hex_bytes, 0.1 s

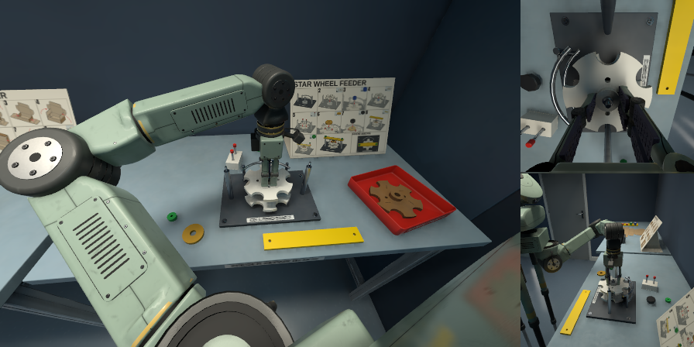R 23 358 369, 0 100 0, 7 0 -100, 36. Base. Head -25 43. Camera 462, 0 69 73, 100 0 0

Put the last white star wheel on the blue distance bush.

8008008008008008009D2800800800800800
